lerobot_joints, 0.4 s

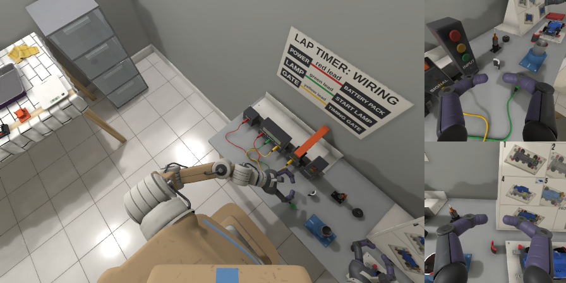R joints 2 31 -56 124 60 -38 92, 437 -238 140, 95 -1 -31, -1 -100 0, 24, tips 0 -21 130, 0 20 130. L joints 3 24 -28 111 -29 -26 116, 407 62 86, 60 -68 -43, -76 -65 -1, 23, tips 0 20 130, 0 -20 131. Torso joints 537. Base. Camera 129 124 917, 18 34 -92, 76 -64 -9
{"right_j1.pos": 1.8, "right_j2.pos": 31.1, "right_j3.pos": -55.6, "right_j4.pos": 124.3, "right_j5.pos": 60.1, "right_j6.pos": -37.5, "right_j7.pos": 92.1, "right_grip.pos": 19, "right_thumb_x.pos": 0.0, "right_thumb_y.pos": -20.6, "right_thumb_z.pos": 130.3, "right_index_x.pos": 0.0, "right_index_y.pos": 20.1, "right_index_z.pos": 130.5, "left_j1.pos": 3.1, "left_j2.pos": 23.8, "left_j3.pos": -28.1, "left_j4.pos": 110.7, "left_j5.pos": -29.1, "left_j6.pos": -26.4, "left_j7.pos": 116.3, "left_grip.pos": 19, "left_thumb_x.pos": 0.0, "left_thumb_y.pos": 20.2, "left_thumb_z.pos": 129.8, "left_index_x.pos": 0.0, "left_index_y.pos": -19.8, "left_index_z.pos": 130.7, "t1.pos": 536.9, "forward.pos": 0.0, "left.pos": 0.0, "turn_left.pos": 0.0}

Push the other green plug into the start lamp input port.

{"right_j1.pos": 1.8, "right_j2.pos": 31.1, "right_j3.pos": -55.6, "right_j4.pos": 124.3, "right_j5.pos": 60.1, "right_j6.pos": -37.5, "right_j7.pos": 92.0, "right_grip.pos": 19, "right_thumb_x.pos": 0.0, "right_thumb_y.pos": -20.7, "right_thumb_z.pos": 130.3, "right_index_x.pos": 0.0, "right_index_y.pos": 20.3, "right_index_z.pos": 130.4, "left_j1.pos": 14.0, "left_j2.pos": 25.9, "left_j3.pos": -31.9, "left_j4.pos": 99.9, "left_j5.pos": -44.6, "left_j6.pos": -12.5, "left_j7.pos": 117.8, "left_grip.pos": 18, "left_thumb_x.pos": 0.0, "left_thumb_y.pos": 20.3, "left_thumb_z.pos": 129.8, "left_index_x.pos": 0.0, "left_index_y.pos": -19.0, "left_index_z.pos": 130.7, "t1.pos": 536.9, "forward.pos": 0.0, "left.pos": 0.0, "turn_left.pos": 0.0}
